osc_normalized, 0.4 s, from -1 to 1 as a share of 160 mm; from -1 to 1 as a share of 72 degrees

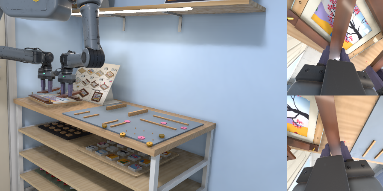R 206 -36 89, -1 0 -100, 2 -100 0, 36. L 257 140 89, 0 -1 -100, 6 -100 1, 35. Base. Camera -1186 -903 402, 95 26 -18, 28 -96 6

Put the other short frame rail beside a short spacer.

[0.108, 0.309, -0.007, -0.001, 0.000, -0.318, 0.99, 0.360, 0.419, -0.002, 0.001, 0.001, -0.251, 0.46, 0.000, 0.002, 0.000]
